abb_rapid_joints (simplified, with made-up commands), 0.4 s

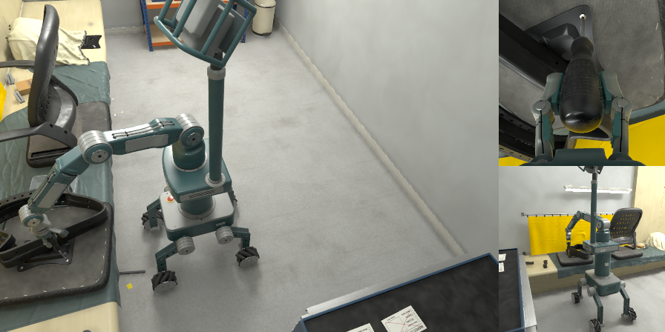R joints -14 72 61 0 47 42, 645 157 269, 0 -1 -100, 46 89 -1, 31. Base. Camera 192 1013 1569, -28 -59 -75, -94 33 9
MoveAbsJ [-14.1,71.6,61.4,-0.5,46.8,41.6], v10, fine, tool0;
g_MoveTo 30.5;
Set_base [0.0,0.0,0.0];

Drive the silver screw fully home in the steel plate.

MoveAbsJ [-14.1,72.2,60.2,-0.4,47.7,-11.4], v20, fine, tool0;
g_MoveTo 0.0;
Set_base [0.0,-0.1,0.0];
